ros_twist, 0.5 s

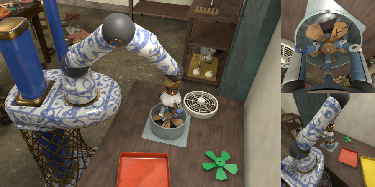R 461 1 83, 0 0 -100, -98 18 0, 34, tips 0 -24 147, 23 13 146, -22 13 146. Base. Camera 404 -755 879, -8 74 -66, 99 10 0

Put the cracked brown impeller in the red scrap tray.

twist: {linear: {x: 0.000, y: -0.005, z: 0.095}, angular: {x: 0.00, y: -0.01, z: 0.00}}
gripper: {position: 0.020}
thumb: {thumb_x: 0.000, thumb_y: 0.004, thumb_z: -0.001}
index: {index_x: -0.007, index_y: -0.004, index_z: -0.005}
middle: {middle_x: 0.006, middle_y: -0.003, middle_z: -0.004}
cmd_vel: {linear: {x: 0.000, y: 0.000}, angular: {z: 0.000}}
